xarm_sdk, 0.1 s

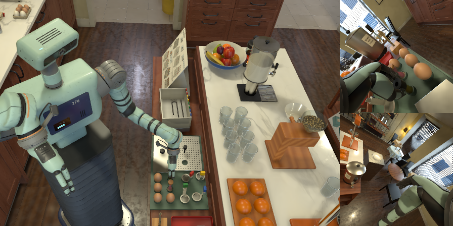R 432 -183 736, 0 0 -100, 100 0 0, 81, tips 13 -10 103, 18 89 104, 3 90 105. L 331 328 74, 0 0 -100, -80 60 0, 21, tips 13 -23 104, 18 -57 105, 3 -57 105. Base. Camera 880 -260 1420, -47 47 -74, 66 75 5
right.set_servo_cartesian([431.8, -182.6, 735.7, -180.0, -0.1, 90.0])
right.set_gripper_position(850)
right.move_thumb(12.6, -10.3, 103.3)
right.move_index(17.8, 89.0, 104.3)
right.move_middle(3.4, 89.6, 105.3)
left.set_servo_cartesian([330.8, 327.9, 74.0, 179.8, -0.2, -126.6])
left.set_gripper_position(222)
left.move_thumb(12.7, -23.1, 104.3)
left.move_index(17.6, -57.1, 105.4)
left.move_middle(3.4, -56.5, 105.0)
base.move(0.0, 0.0, 0.0)

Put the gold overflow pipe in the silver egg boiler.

right.set_servo_cartesian([431.8, -182.5, 735.9, -179.9, -0.1, 90.0])
left.set_servo_cartesian([330.7, 328.0, 80.9, 179.8, -0.2, -126.6])
left.set_gripper_position(66)
left.move_thumb(13.7, -33.1, 102.3)
left.move_index(17.7, -50.1, 103.4)
left.move_middle(3.6, -53.2, 104.1)
base.move(0.1, 0.0, 0.0)
